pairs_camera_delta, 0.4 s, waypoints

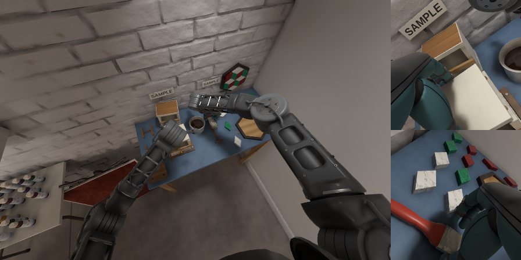R 101 -79 846, 2 52 86, 95 -28 15, 48, tips 15 15 124, 24 78 125, 6 78 125, -10 40 66. L -99 24 654, 1 51 86, 37 80 -48, 91, tips 15 6 124, 21 -99 126, 4 -100 125, -13 -99 122. Camera 737, 0 -48 -88

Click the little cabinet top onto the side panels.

R: position x=+0 y=+0 z=+0 thumb thumb_x=+0 thumb_y=-1 thumb_z=+0 index index_x=+0 index_y=+0 index_z=+0 middle middle_x=+0 middle_y=+1 middle_z=+0 ring ring_x=+0 ring_y=+0 ring_z=+0 | L: position x=+6 y=+0 z=+5 rotation rx=+0.1 ry=+0.0 rz=+0.1 grip=-15 thumb thumb_x=+0 thumb_y=-18 thumb_z=+3 index index_x=+0 index_y=+11 index_z=+2 middle middle_x=+0 middle_y=+4 middle_z=+0 ring ring_x=+1 ring_y=+4 ring_z=+0
